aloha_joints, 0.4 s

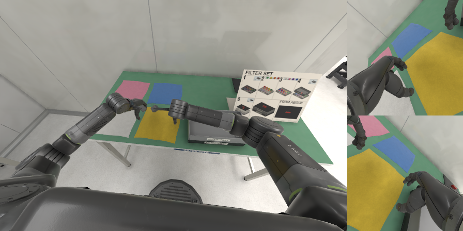R joints 62 12 -82 95 25 -86 78, 475 41 90, 1 0 -100, 100 3 1, 65, tips 15 8 124, 24 89 126, 6 88 125, -10 40 66, -21 39 60. L joints 28 46 -36 108 34 -68 31, 488 250 80, 2 0 -100, -99 15 -2, 63, tips 15 -8 124, 24 -85 125, 6 -87 125, -10 -40 66, -21 -39 59. Torso joints 365. Base. Head 6 52. Camera 69 10 630, 61 6 -79, 10 -99 0
[0.496, 0.800, -0.622, 1.877, 0.602, -1.194, 0.545, 0.65, 0.015, -0.008, 0.124, 0.024, -0.085, 0.125, 0.006, -0.087, 0.125, -0.010, -0.040, 0.066, -0.021, -0.039, 0.059, 1.078, 0.214, -1.431, 1.662, 0.442, -1.499, 1.366, 0.68, 0.015, 0.008, 0.124, 0.024, 0.089, 0.126, 0.006, 0.088, 0.125, -0.010, 0.040, 0.066, -0.021, 0.039, 0.060, 0.365, 0.000, 0.000, 0.000, 0.105, 0.906]

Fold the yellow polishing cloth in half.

[0.452, 0.780, -0.637, 1.828, 0.557, -1.122, 0.541, 0.63, 0.015, -0.010, 0.124, 0.024, -0.084, 0.125, 0.006, -0.084, 0.125, -0.010, -0.041, 0.066, -0.021, -0.039, 0.060, 1.024, 0.209, -1.459, 1.609, 0.385, -1.434, 1.378, 0.64, 0.015, 0.009, 0.124, 0.024, 0.087, 0.126, 0.006, 0.085, 0.125, -0.010, 0.040, 0.066, -0.021, 0.039, 0.060, 0.365, 0.000, 0.000, 0.000, 0.107, 0.905]
